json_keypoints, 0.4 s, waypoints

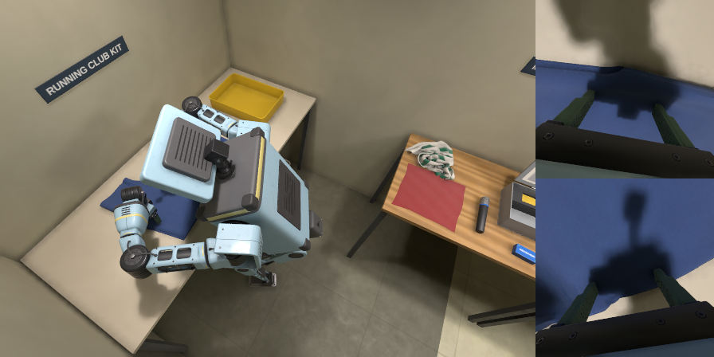R 466 -143 25, 0 0 -100, 93 -36 0, 89. L 535 39 27, 0 1 -100, 93 -35 0, 92. Base. Camera -63 563 1204, 3 -55 -83, -100 -6 0
{"right": {"points": [466.4, -143.2, 145.5, 415.6, -123.9, 25.5, 517.1, -163.0, 25.5]}, "left": {"points": [534.3, 36.8, 147.2, 586.9, 18.7, 27.1, 482.5, 58.3, 27.3]}, "base": [0.0, 0.0, 0.000]}

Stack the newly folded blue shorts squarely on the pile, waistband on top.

{"right": {"points": [466.4, -143.2, 138.4, 415.6, -124.0, 18.4, 517.1, -163.0, 18.4]}, "left": {"points": [534.2, 36.9, 140.0, 586.8, 18.9, 19.9, 482.4, 58.4, 20.1]}, "base": [0.0, -0.1, 0.000]}
